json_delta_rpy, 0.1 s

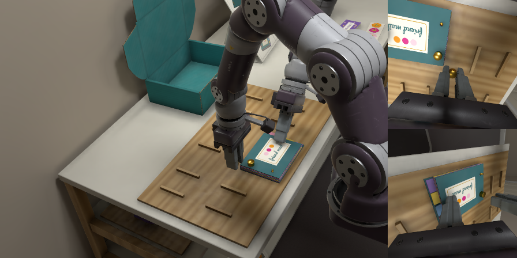R 345 -68 40, 1 60 -80, -1 80 60, 0. L 398 80 59, 0 0 -100, 0 100 0, 17. Base. Camera -53 789 862, 48 -61 -63, -83 -54 -11

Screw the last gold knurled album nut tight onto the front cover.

{"left": {"position": {"x": -18.3, "y": -7.3, "z": 0.6}, "grip": 0.00}}
